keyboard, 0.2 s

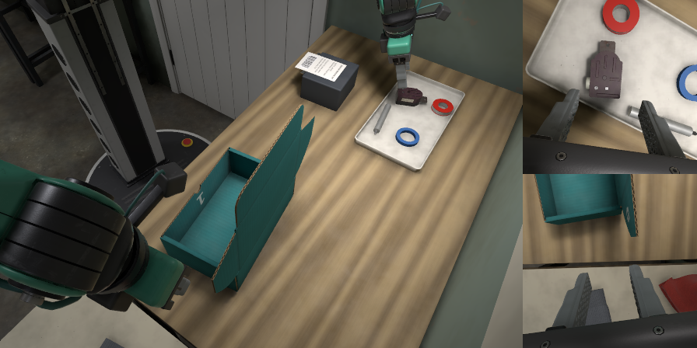R -127 465 182, 13 97 22, 89 -1 -46, 41. L 353 632 775, 32 94 -11, -30 -1 -95, 64. Base. Camera 1502, -1 81 59, 100 1 0

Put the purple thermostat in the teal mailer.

L> d30 f22 s4 q3
